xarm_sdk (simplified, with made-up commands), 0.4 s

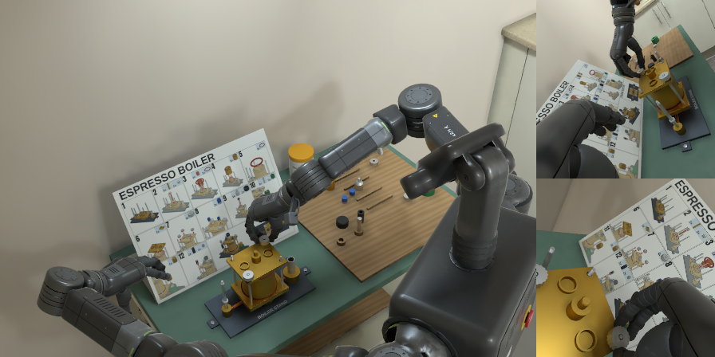R 508 -115 151, 3 1 -100, 95 32 3, 12, tips 11 33 123, 24 63 125, 6 59 124, -10 43 56, -22 41 51. L 596 194 208, -4 -28 -96, 10 95 -28, 96, tips 15 12 123, 21 -106 124, 4 -106 125, -13 -107 122, -28 -104 102. Base. Camera -147 727 1281, 45 -60 -66, -83 -56 -6
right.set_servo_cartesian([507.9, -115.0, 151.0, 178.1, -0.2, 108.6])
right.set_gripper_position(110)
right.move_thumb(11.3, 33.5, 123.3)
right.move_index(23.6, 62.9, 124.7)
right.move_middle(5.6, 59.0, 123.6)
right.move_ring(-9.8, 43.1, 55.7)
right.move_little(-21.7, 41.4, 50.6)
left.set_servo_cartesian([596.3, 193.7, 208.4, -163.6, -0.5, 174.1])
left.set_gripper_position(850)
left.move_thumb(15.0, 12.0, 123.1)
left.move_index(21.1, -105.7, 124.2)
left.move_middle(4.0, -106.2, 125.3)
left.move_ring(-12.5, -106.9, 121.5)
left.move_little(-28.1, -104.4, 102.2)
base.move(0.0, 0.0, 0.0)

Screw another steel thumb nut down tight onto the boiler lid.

right.set_servo_cartesian([507.2, -113.7, 151.8, 178.1, -0.2, 106.2])
right.set_gripper_position(0)
right.move_thumb(25.5, 62.3, 110.3)
right.move_index(20.6, 47.0, 118.7)
right.move_middle(5.6, 49.8, 119.6)
right.move_ring(-10.0, 42.6, 55.8)
right.move_little(-21.3, 41.2, 50.8)
left.set_servo_cartesian([596.2, 194.0, 208.6, -163.5, -0.5, 174.0])
base.move(-0.1, -0.1, 0.0)
